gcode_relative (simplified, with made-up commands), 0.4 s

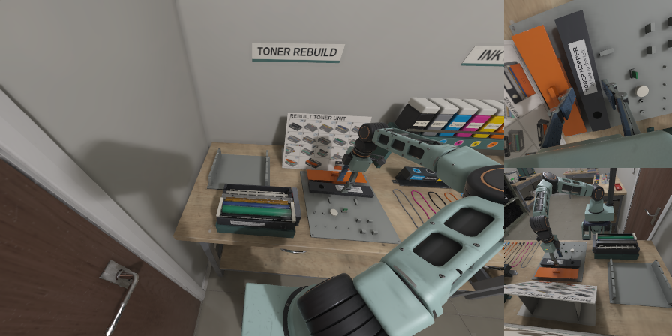R 548 -247 950, -1 0 -100, -100 3 1, 64. Base. Camera 1 142 1560, 71 6 -70, 8 -100 0

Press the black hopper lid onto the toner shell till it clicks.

G91 G1 X-1.2 Y1.8 Z-22.9 A0.5 B-0.5 C0.2 S61.2
